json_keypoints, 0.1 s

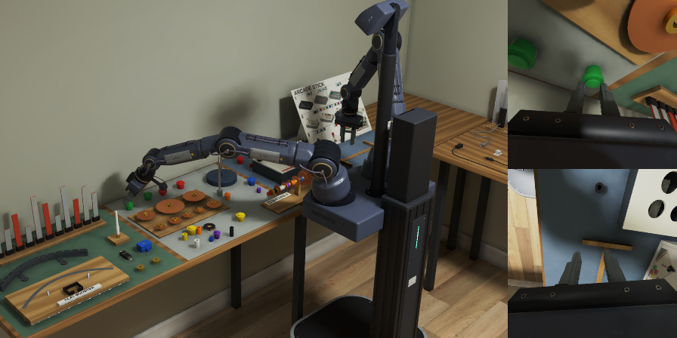R 363 -290 122, 0 1 -100, 97 23 0, 35. L 677 627 40, 46 27 -85, -50 87 0, 23. Base. Camera -1454 1953 1372, 66 -61 -44, -68 -73 0
{"right": {"points": [362.6, -290.9, 241.6, 335.8, -296.5, 121.6, 389.8, -283.6, 121.7]}, "left": {"points": [622.2, 595.2, 142.2, 666.5, 645.7, 40.5, 688.1, 608.5, 40.5]}, "base": [0.0, 0.0, 0.000]}

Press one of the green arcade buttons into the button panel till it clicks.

{"right": {"points": [363.0, -290.7, 241.9, 336.2, -296.1, 121.8, 390.2, -283.3, 122.1]}, "left": {"points": [620.7, 589.1, 157.6, 666.8, 636.7, 55.8, 685.2, 603.8, 55.8]}}
